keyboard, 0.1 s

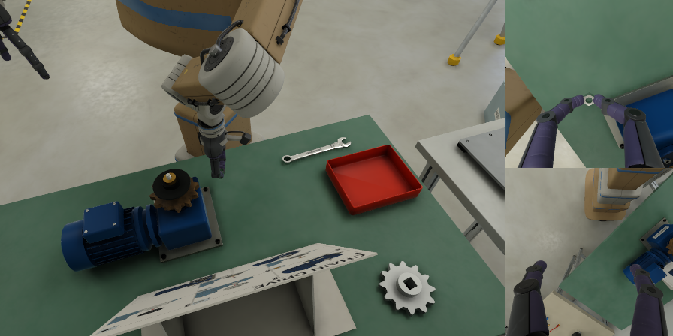R -527 378 630, 0 100 0, 84 0 -54, 126, tips 0 -74 146, 0 74 147. L -121 661 537, 0 100 0, -10 0 -99, 12, tips 0 15 145, 0 -14 146. Base. Camera 718, -4 77 63, 100 6 0

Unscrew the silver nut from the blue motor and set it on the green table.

L> f10 e6 x12
